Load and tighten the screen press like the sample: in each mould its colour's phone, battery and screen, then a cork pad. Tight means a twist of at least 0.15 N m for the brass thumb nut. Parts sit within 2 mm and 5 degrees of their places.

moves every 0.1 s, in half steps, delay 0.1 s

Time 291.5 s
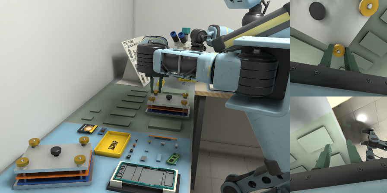C521 R572588574500600500592500460038e648534587 L515597527500600500400500496027e506540451

hold
hold
L500500500500500500511
hold
hold
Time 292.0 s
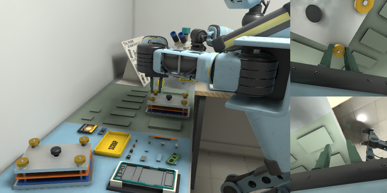C521 R572588574500600500592500460038e648534587 L515597527500600500400500500030e506540451

hold
L500500500500474500500
L500500500500430500500
L500500500500402500500
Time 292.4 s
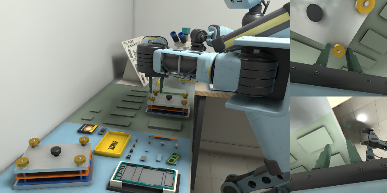C521 R572588574500600500592500460038e648534587 L515597528500600500400500492038e506540451

L500500500500392500500e500494500
L500500500500390500500
L500500500500390500500
L500502500500390500500
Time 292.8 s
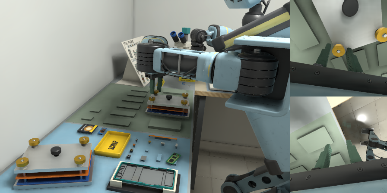C521 R572588574500600500592500460038e648534587 L515597527500600500443500418038e506540451

L500500500500390500500
L500500500500390500500
L500500500498390499500
L500500500498390499500
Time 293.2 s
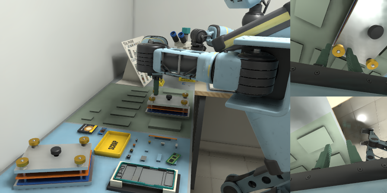C521 R572588574500600500592500460038e648534587 L515597527500600500513500401038e506540451

L500500500500390500500
L501500498499390502500
L501500498499390502500
L500500500500390500500
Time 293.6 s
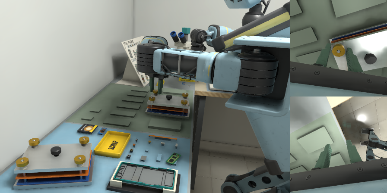C521 R572588574500600500592500460038e648534587 L515597527500600500582500443038e506540451

L500500500500390500500
L500500500498390499500
L500500500500390500500e499494502
L500500500500390500500
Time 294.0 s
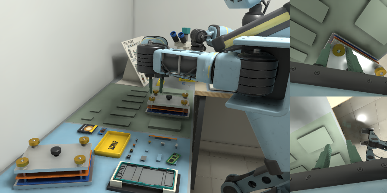C521 R572588574500600500592500460038e648534587 L515597527500600499597500523038e506540451

L500500500500390500500
L500500500500390500500
L500500500498392499500
L500500500498390499500
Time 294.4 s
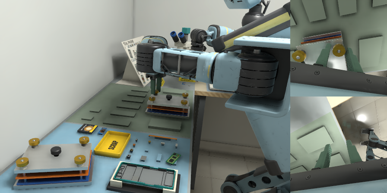C521 R572588574500600500592500460038e648534587 L515597527500600500549500587038e506540451

L502500501497390501500
L500500500499390502500
L500500500500392500500
L500500500500416500500
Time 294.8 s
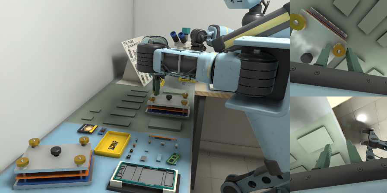C521 R572588574500600500592500460038e648534587 L516597527500600500468500595038e506540451

L500500500500458500500
hold
hold
L500500500500502500481
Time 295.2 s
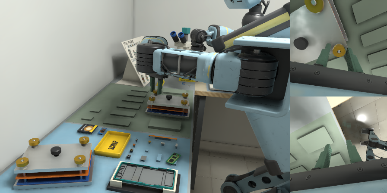C521 R572588574500600500592500460038e648534587 L516597527500600500434500575038e506540451

hold
hold
hold
L501500498500524500500
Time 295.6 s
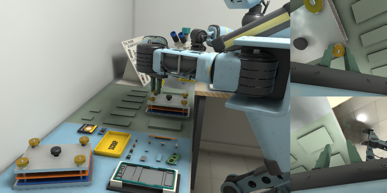C521 R572588574500600500592500460038e648534587 L515597528500600501435500576027e506540451

L501500498500568500500
L501500498500600500500
L501500498500610500500
L501500498500612500500
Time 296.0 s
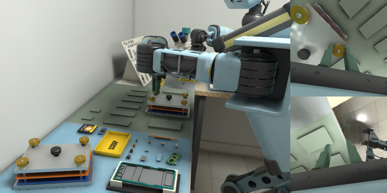C521 R572588574500600500592500460038e648534587 L515597528500600500483500599027e506540451

L501500498500612500500
L501500498500612500500
L501500498501612498500
L501500498501612498500
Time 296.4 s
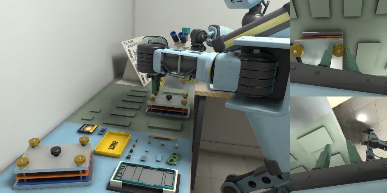C521 R572588574500600500592500460038e648534587 L515597528500600500553500585027e506540451

L501500498501610498500
L501500498503612499500
L501500498503612499500
L501500498500612500500
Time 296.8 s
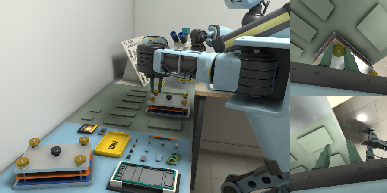C521 R572588574500600500592500460038e648534587 L515597528500600500598500518027e506540451

L501500498500612500500
L501500498500610500500
L501500498500610500500
L501500498500612500500
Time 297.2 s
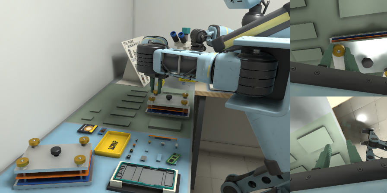C521 R572588574500600500592500460038e648534587 L515597528499600500579500439027e506540451

L500500500500612500500
L500500500501612498500
L501500498501612498500
L501500498500610500500
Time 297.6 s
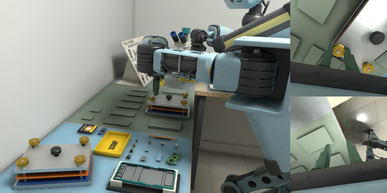C521 R572588574500600500592500460038e648534587 L515598528500600500497500400027e506540451

L501500498500610500500
L500500500501610498500
L500500500501610498500
L500500500503610499500
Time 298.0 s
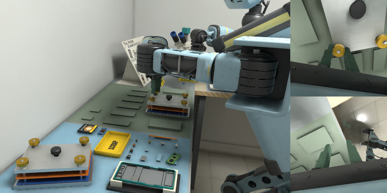C521 R572588574500600500592500460038e648534587 L515598528500600500431500428027e506540451

L501500498503610499500
L501500498500584500500
L501500498500540500500
hold
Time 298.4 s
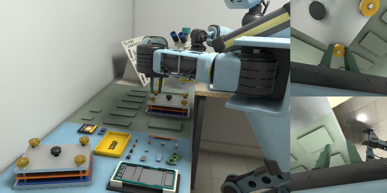C521 R572588574500600500592500460038e648534587 L515598528500600500400500495027e506540451

hold
L501500498500500500511
hold
hold
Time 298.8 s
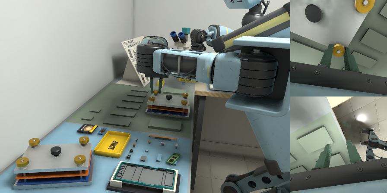C521 R572588574500600500592500460038e648534587 L515598527500600500400500500029e506540451

L500500500500498500500
L499500502500490500500
L499500502500454500500
L500500500500412500500e500494500
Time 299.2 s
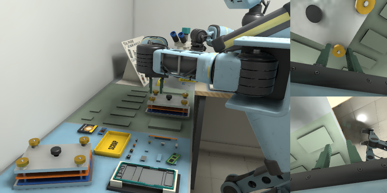C521 R572588574500600500592500460038e648534587 L515598527500600500400500497038e506540451

L500500500500394500500
L500500500500390500500
L500500500498390499500
L500500500498390499500
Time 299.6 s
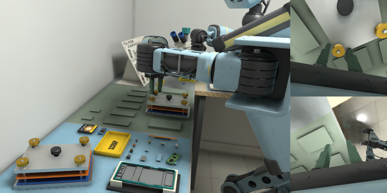C521 R572588574500600500592500460038e648534587 L515598527500600501428500431038e506540451

L500500500500390500500
L500500500500390500500
L500500500500392500500
L500500500499390502500
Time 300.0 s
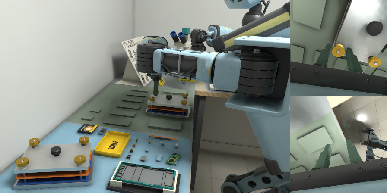C521 R572588574500600500592500460038e648534587 L515598527500600500503500400038e506540451

L500500500499390502500
L500500500500390500500
L500500500500390500500
L500500500498390499500
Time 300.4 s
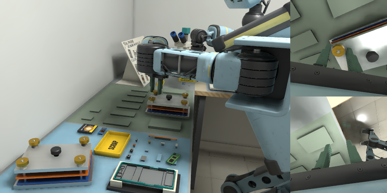C521 R572588574500600500592500460038e648534587 L515598527499600500576500435038e506540451

L500500500498390499500
L500500500500392500500
L500500500500392500500e497494495
L501500498500390500500
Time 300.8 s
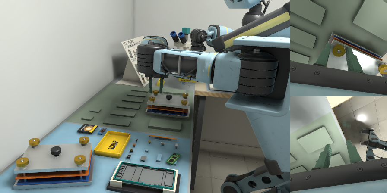C521 R572588574500600500592500460038e648534587 L515598527500600499599500512038e507541451

L500500500499390502500
L502500501497390501500
L500500500498390499500
L500500500500390500500
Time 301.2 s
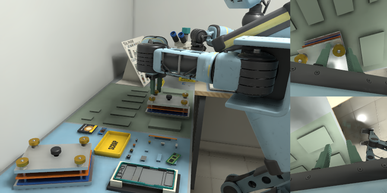C521 R572588574500600500592500460038e648534587 L515598527500600499558500582038e506540451

L500500500500390500500
L500500500500390500500
L500500500500390500500
L500500500498398499500
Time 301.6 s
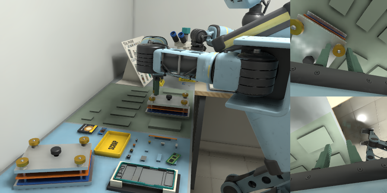C521 R572588574500600500592500460038e648534587 L515598527501600500478500598038e506540451

L500500500498438499500
L500500500500478500500
hold
L500500500500500500481
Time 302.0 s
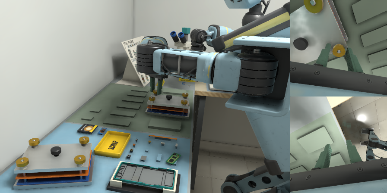C521 R572588574500600500592500460038e648534587 L516598527501600500434500575038e506540451

hold
hold
hold
L500500500500508500500
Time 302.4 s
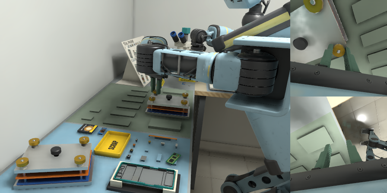C521 R572588574500600500592500460038e648534587 L515598528501600500434500575027e506540451

L501500498500548500500
L501500498500588500500
L501500498500606500500
L501500498500610500500
